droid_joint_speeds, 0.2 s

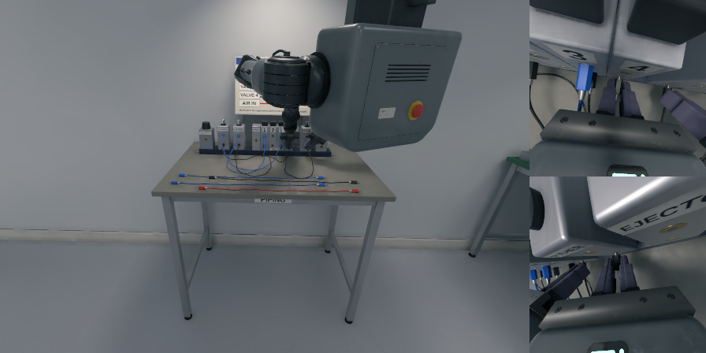R joints 93 45 -124 110 -28 -34 -9, 559 -184 70, 61 17 -78, -36 -82 -45, 13. L joints 93 -2 -120 72 -42 -10 -37, 601 -92 71, 43 -24 -87, -40 -91 6, 13. Torso joints 617. Base. Camera -524 539 504, 82 -36 -44, -39 -92 2

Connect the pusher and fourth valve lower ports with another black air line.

[0.02, 0.00, 0.02, -0.09, -0.01, 0.10, -0.04, 1.00, -0.02, -0.08, 0.00, -0.20, 0.00, 0.10, -0.06, 1.00, 0.000, -0.002, 0.001, 0.00]
